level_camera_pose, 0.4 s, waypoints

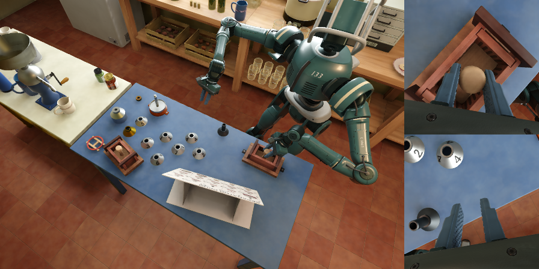R 13 977 839, -29 91 -29, -71 0 71, 25. L 336 1056 557, -41 91 0, 0 -1 100, 31. Base. Camera 1152, 0 85 53, 100 0 0
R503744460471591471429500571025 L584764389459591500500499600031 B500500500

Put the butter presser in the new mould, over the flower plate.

L584764389459591501500499600044
